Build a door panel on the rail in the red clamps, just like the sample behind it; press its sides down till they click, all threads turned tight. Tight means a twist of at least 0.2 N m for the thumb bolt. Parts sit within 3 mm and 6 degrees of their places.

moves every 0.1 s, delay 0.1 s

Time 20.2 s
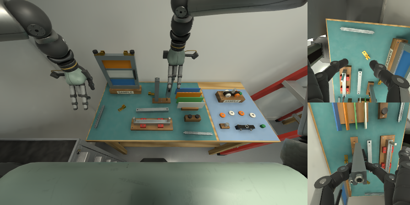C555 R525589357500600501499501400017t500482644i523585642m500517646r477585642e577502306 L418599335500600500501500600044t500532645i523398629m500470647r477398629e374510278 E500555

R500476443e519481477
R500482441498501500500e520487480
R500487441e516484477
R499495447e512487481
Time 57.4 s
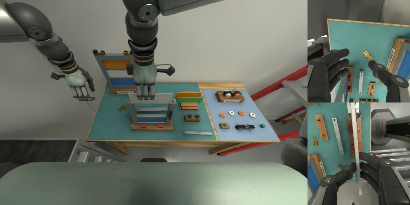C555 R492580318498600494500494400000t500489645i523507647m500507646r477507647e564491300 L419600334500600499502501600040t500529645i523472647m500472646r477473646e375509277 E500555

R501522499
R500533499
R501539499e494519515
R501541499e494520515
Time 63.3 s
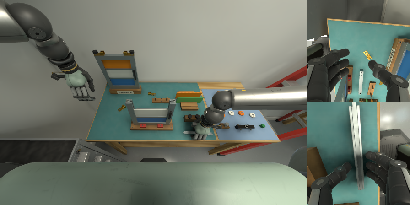C555 R564657303500600501494501400029t500475645i523523646m500522646r477523646e627549288 L418600334500600499502501600040t500529645i523472647m500472646r477473646e375509277 E500555

hold
Ri500500501m500501501
Rt500501501m500500501r500499501
Rt500505500i500496500m500496500r500496500
Rt500508500i500493500m500493500r500492500
Rt500511500i500490500m500495500r500490500
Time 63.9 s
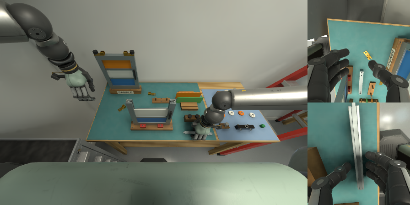C555 R565657303500600501494501400029t500475645i523522646m500522647r477522647e627549288 L418600334500600499502501600040t500529645i523472647m500472646r477473646e375509278 E500555

Rt500506499i500496500m500495500r500495500
Rt500507499i500495500m500495500r500495500
Rt500507499i500501500
hold
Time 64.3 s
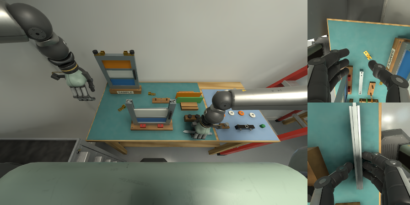C555 R565657304500600502494502400019t500478646i523516647m500515646r477515647e627549288 L418600334500600499502501600040t500529645i523472647m500472646r477473646e375509277 E500555

Rt500507499
Rt500506497i500498499m500498499r500498499
Rt500516493i500492497m500493497r500493497
Rt500525488i500487495m500488495r500488495
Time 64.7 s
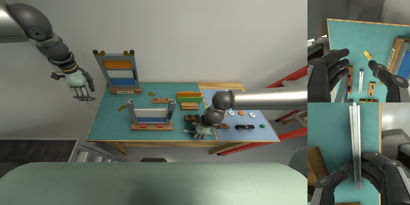C555 R564657304500600502494502400016t500479646i523516647m500513647r477512647e627549288 L418600334500600499502501600040t500529645i523472647m500472646r477473646e375509277 E500555

Rt500526488i500487496m500487495r500487495
Ri500489496
hold
Rt500524489
hold
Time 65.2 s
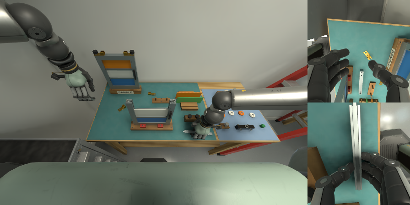C555 R564657303500600502494502400010t500483644i523512645m500511646r477510646e627549288 L418600334500600499502501600040t500529645i523472647m500472646r477473646e375509277 E500555

R500499498
R501486499
R500469501
R498452503
R497442504499499500500
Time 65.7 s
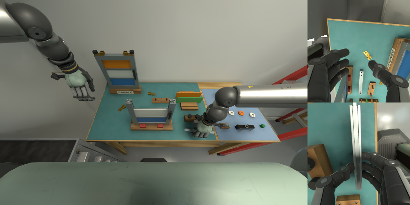C555 R564648303499600501494501400010t500484644i523513646m500512646r477511646e628546286 L418600334500600499502501600040t500529645i523472647m500472646r477473646e374509277 E500555

R494438506e497465496
R490437506e491457499
R484437506499499500500t500523489m500486494r500486494e486447499
R480438505e480441497
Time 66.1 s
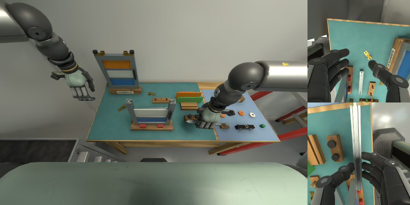C555 R561625306498600500495500400010t500484644i523513646m500512646r477511646e628531284 L418600334500600499502501600040t500529645i523472647m500472646r477473646e374509277 E500555

R475440505e477445497
R470443505499499501500e475456499
R463447505e471463504
R458452504499499501500e465462505
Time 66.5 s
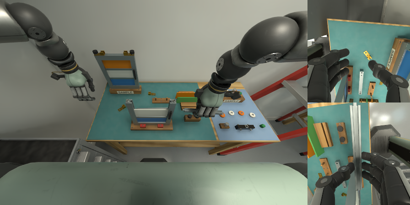C555 R549596309497600500496499400010t500484644i523513646m500512646r477511646e619508282 L418600334500600499502501600040t500529645i523472647m500472646r477473646e375509277 E500555

R452457505499499501500e458461505
R448463505e455467508
R444470505499499501500e453477514
R441479507499499502500e450484518
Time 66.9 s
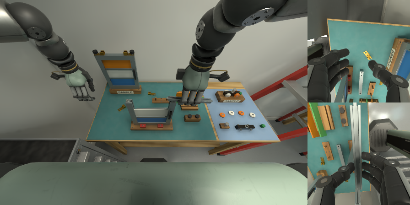C555 R527578312497600499498498400010t500484644i523513646m500512646r477511646e601492285 L418600334500600499502501600040t500529645i523472647m500472646r477473646e375509277 E500555

R439489508e447490520
R439498509e445496521
R446512508500499501500e450505522
R456524507e458512522
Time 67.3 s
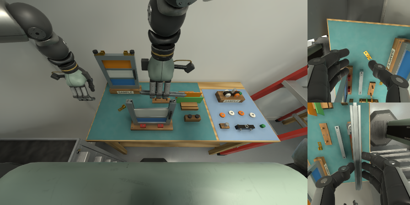C555 R500574316495600497499497400010t500484644i523513646m500512646r477511646e578487293 L418600334500600499502501600040t500529645i523472647m500472646r477473646e375509277 E500555

R475527504e475514518
R493524501e491513513
R502514499e500508507
R503505499500500501500e501503503
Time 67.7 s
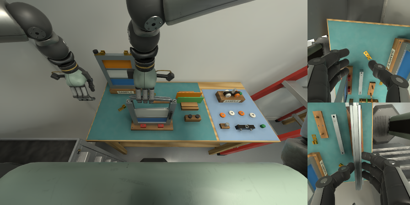C555 R491585318495600497499497400010t500484644i523513646m500512646r477511646e566491300 L419600334501600499502501600040t500529645i523472647m500472646r477473646e375508277 E500555

hold
hold
R500499499500498501500
R501500499500496501500
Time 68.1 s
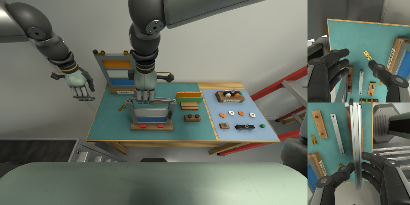C555 R491586318494600497500497400010t500484644i523513646m500512646r477511646e566492301 L418600334500600499502501600040t500529645i523472647m500472646r477473646e375509277 E500555

R502504499
R502507499501498500500
R503507499
R504504499500500500500
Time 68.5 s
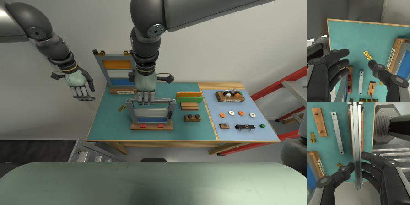C555 R491588318494600497504498400010t500484644i523513646m500512646r477511646e566493301 L419600334500600499502501600040t500529645i523472647m500472646r477473646e375509277 E500555

R504504499500501499500
R502505499500500497500t500522490
R500507498500500496500
R499506498500500497500
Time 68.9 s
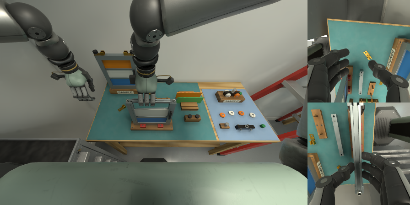C555 R492590318497600497503497400010t500484644i523513646m500512646r477511646e565494302 L418600334500600499502501600040t500529645i523472647m500472646r477473646e375509277 E500555

R499503499
hold
hold
hold
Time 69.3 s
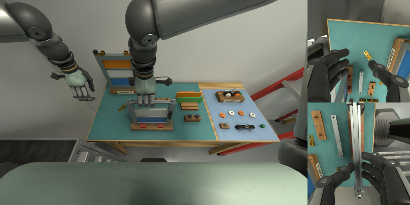C555 R491592318498600497503497400010t500484644i523513646m500511646r477510646e562494303 L419600334500600499502501600040t500529645i523472647m500472646r477473646e375509277 E500555

R500513499
R500526499
R500531499
R500528499
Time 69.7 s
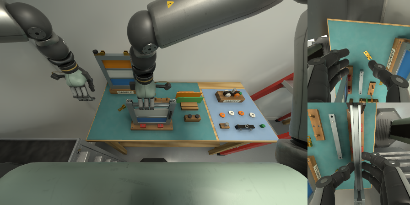C555 R491599318499600497503497400010t500484644i523513646m500511646r477510646e561497305 L418600334500600499502501600040t500529645i523472647m500472646r477473646e375509277 E500555

R500521499
R500514499
R500507499
hold
